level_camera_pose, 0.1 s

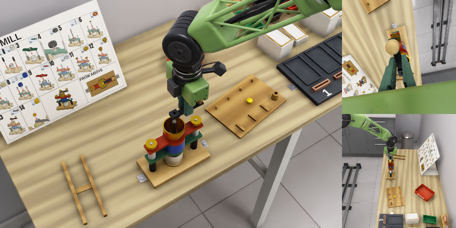R 43 893 691, 1 100 -1, 54 -2 -84, 14. Base. Camera 1099, 1 79 61, 100 -1 0
R511723423501600499554498416014 B500500500

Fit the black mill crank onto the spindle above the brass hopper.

R511725422501600499554498416008
